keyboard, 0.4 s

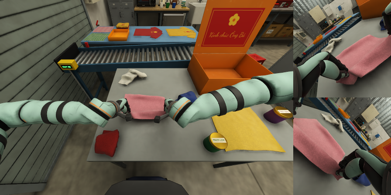R 99 425 260, 0 100 5, 0 -5 100, 0, tips 11 30 104, 18 42 105, 4 44 107. L -92 419 260, 23 97 5, 0 6 -100, 0, tips 13 -31 105, 18 -41 105, 4 -42 106. Base. Head 0 36. Camera 476, 0 77 64, 100 0 0

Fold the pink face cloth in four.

R> r7 w2 x1 L> r6 w2
